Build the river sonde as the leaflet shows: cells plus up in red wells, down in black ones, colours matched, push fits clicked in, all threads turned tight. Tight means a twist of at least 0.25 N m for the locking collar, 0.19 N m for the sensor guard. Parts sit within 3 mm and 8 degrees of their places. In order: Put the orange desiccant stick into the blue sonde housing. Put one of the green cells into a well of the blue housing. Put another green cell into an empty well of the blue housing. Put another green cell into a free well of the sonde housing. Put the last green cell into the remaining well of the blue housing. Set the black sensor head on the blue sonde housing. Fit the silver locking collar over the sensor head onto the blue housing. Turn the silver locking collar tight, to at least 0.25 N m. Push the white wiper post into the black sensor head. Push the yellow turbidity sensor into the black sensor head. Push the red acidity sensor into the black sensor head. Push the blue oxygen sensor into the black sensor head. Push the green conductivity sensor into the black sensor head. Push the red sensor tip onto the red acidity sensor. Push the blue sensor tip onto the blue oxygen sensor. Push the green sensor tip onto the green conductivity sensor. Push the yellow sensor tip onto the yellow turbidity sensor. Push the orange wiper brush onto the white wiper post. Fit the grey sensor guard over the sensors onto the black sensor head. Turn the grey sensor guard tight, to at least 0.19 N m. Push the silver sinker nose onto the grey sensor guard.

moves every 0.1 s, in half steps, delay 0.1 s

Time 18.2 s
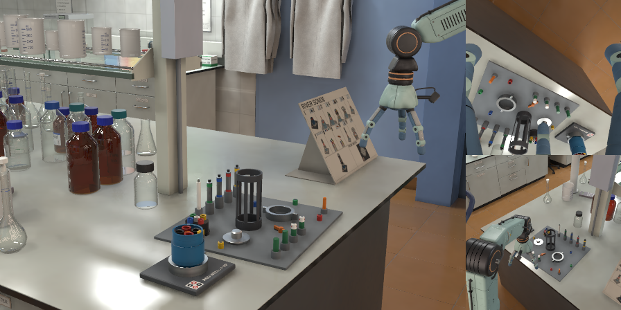C516 R601593615499600500455500411142t500418647i571541647m429541647e682500611

hold
R500494500
R500482500e500482500
R498464501e498464499
R495450503e501454498
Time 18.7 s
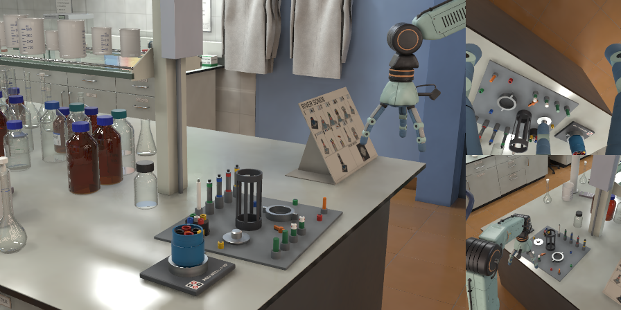C516 R601590615499600500455500411142t500418647i571541647m429541647e682499611

R498446501500500500500e502454499
R500450500e502454499
R500456500e501454498
R498462499500500500500e498454499
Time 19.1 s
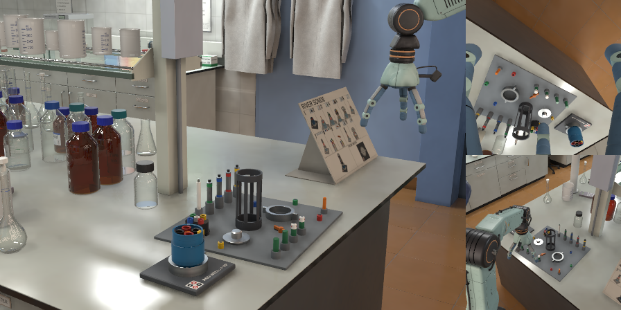C516 R600578616499600500455500411142t500418647i571541647m429541647e683489610

R500462500e498452499
R502468501e494452498
R502484501e490458499
R502500499
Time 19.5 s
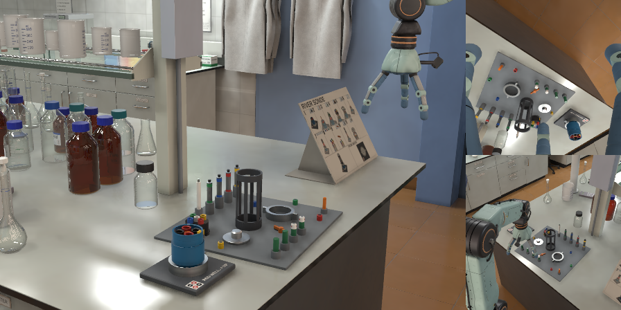C516 R600571616498600500455500411142t500418647i571541647m429541647e682479610

hold
hold
R505492497500500500500
R498496501
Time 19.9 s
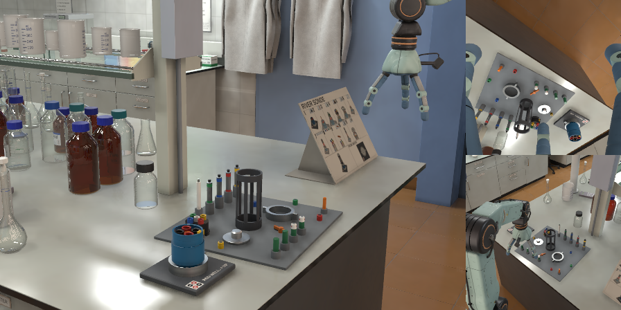C516 R601572615499600500455500411142t500418647i571541647m429541647e681476610

hold
B502503499
B505507499
B507512498
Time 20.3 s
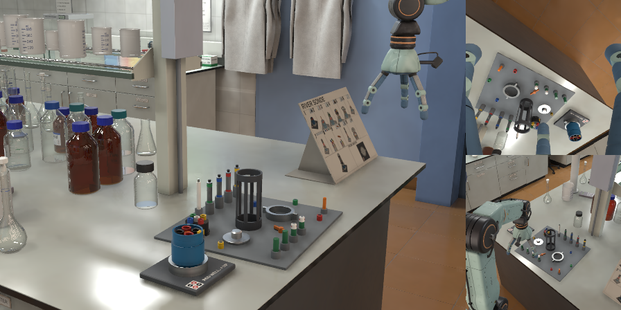C516 R600571615499600500455500411142t500418647i571541647m429541647e681476610

B510516497
B512520496
B514523496
B516527495
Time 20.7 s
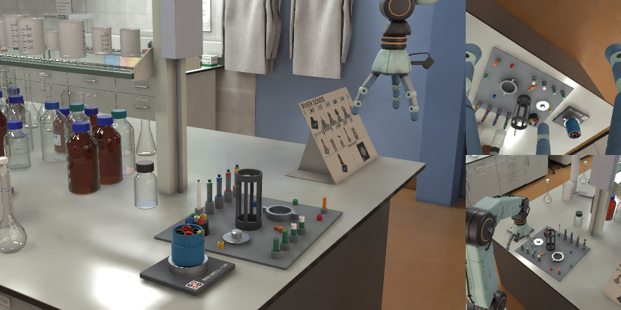C516 R593571612499600500454500411142t500418647i571541647m429541647e674476606

B518529494
B520531494
B521533494
B522536493
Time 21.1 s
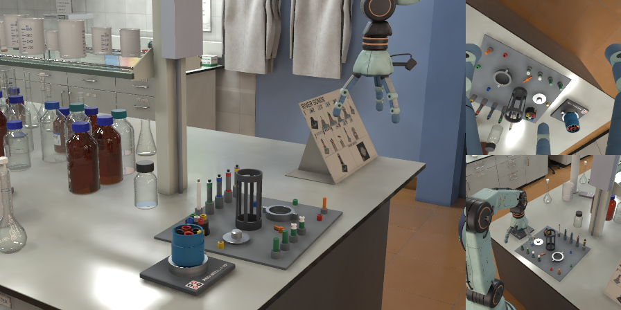C516 R580571605499600500453500412142t500418647i571541647m429541647e662476599

B523538493
B523537493
B524537493
B524538492
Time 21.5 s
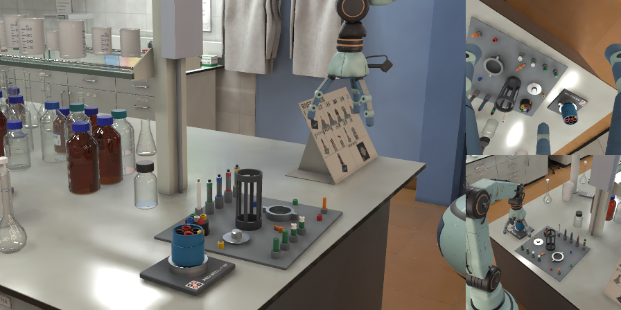C516 R563571597499600500451500413142t500418647i571541647m429541647e645476589

B523538492
R499500498 B522536493
B521534494
B520533494
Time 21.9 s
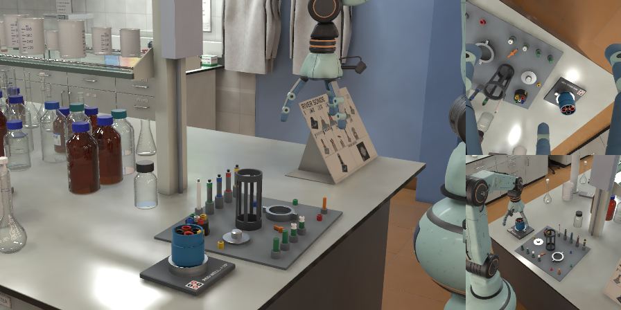C516 R547571590499600500449500414142t500418647i571541647m429541647e629476581

B519531494
B517527495
B515524495
B513521496
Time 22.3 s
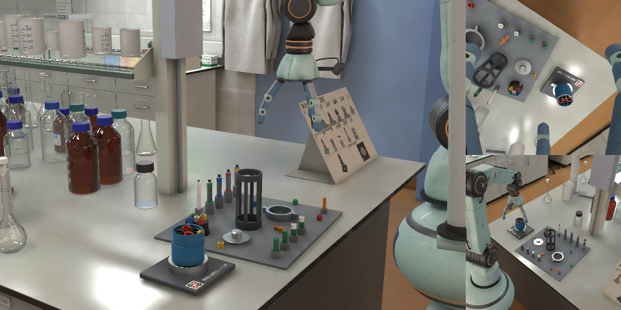C516 R533571585500600500447500415142t500418647i571541647m429541647e615476574

B510517497
B508513498
B506508498
B503504499
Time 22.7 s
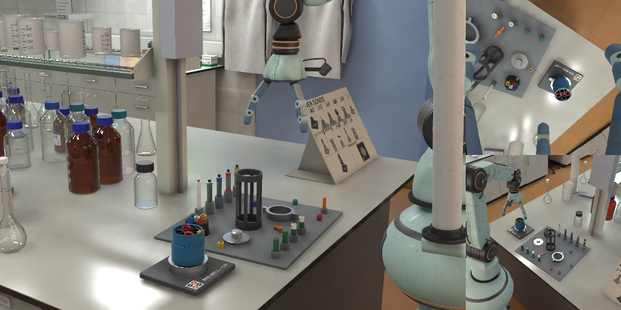C516 R527571582500600500447500415142t500418647i571541647m429541647e607476570

hold
hold
hold
hold
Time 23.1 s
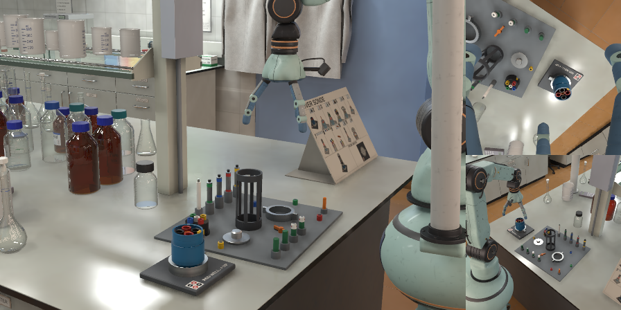C516 R526571582499600500447500415142t500418647i571541647m429541647e606476569

R499498502
R503488505
R509480515
R519490538500502500500
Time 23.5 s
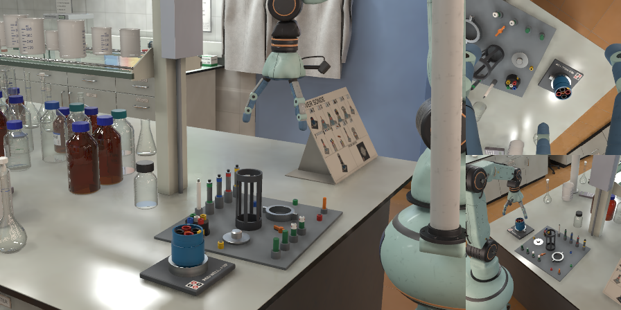C516 R527570583499600500447500415142t500418647i571541647m429541647e606476569

R530508560500504500500t500505500i495497500m505497500
R537528574500506500500t500512500i490494500m510494500
R541544579501506498500t500511500i490494500m510494500
R539552579501506498500t500509499i491495499m509495499
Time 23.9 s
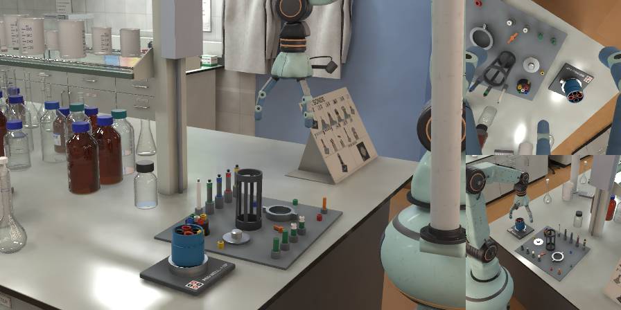C516 R533573597499600499444499417130t500427647i563536647m437536647e608476568

R538556576502506501500t500506500i491495500m509495500
R540558577502506501500t500505500i490495500m510495500
R540560577502504499500t500506500i490494500m510494500
R538562576502504499500t500507500i490494500m510494500
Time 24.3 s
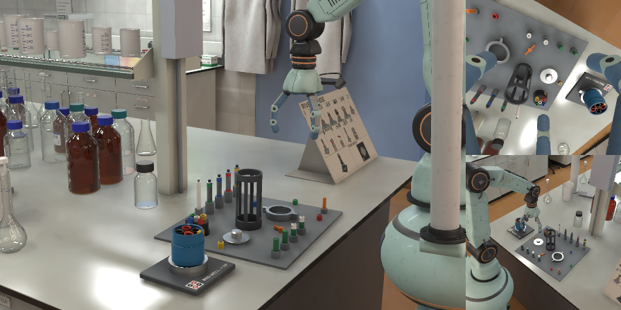C516 R542585613499600499440499420107t500435647i552530647m448530647e603477571

R538562574502506499500t500508500i490494500m510494500
R538562574502506499500t500508500i490494500m510494500
R538564576502506499500t500508500i490494500m510494500
R538562574t500509500i490494500m510494500
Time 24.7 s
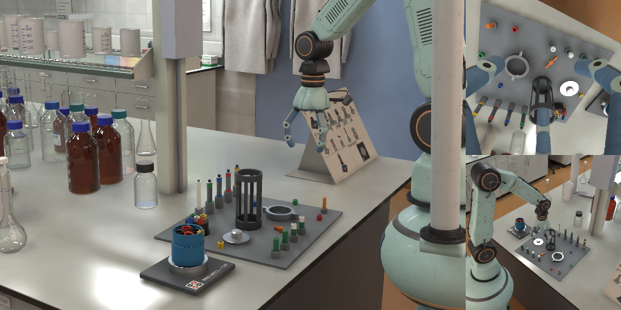C516 R550598630500600499437499422083t500445647i540523647m460523647e595479580

R537564572502504501500t500509500i489494500m511494500
R536566569502506501500t500511500i489494500m511494500
R534566569502506499500t500512500i489494500m511494500
R531566564502504499500t500512500i489494500m511494500
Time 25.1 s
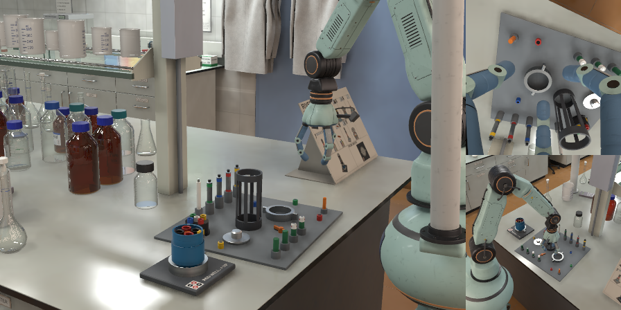C516 R557612645500600499434499425055t500457647i528516647m472516647e589484595

R528568557502504501500t500512500i490494500m510494500
R525570548t500513500i495497500m505497500
R521568539502502499500t500513500i496498500m504498500
R512556524502502499500t500504500i497498499m503498499
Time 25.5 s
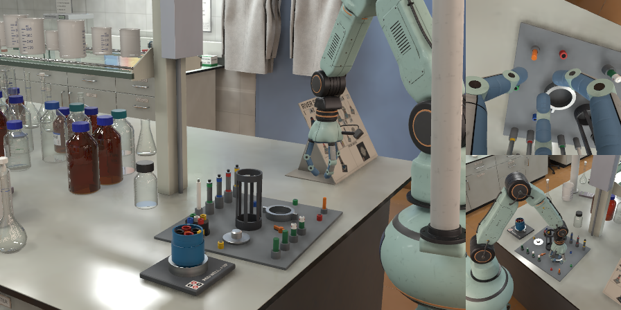C516 R563627657500600499433499426030t500473647i518510647m482510647e585493610

R505538512t500507497i488493495m512493495
R501516502t500504500i499500500m501500500
Rt500508497i493496496m507496496
Rt500512495i489493493m512493493
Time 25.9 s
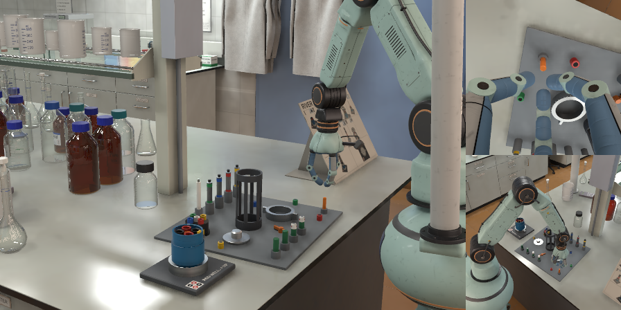C516 R564633659500600500432500427015t500481646i512507645m488507645e583498617

R500500500t500500501i504502502m496502502
hold
Rm491506504
hold
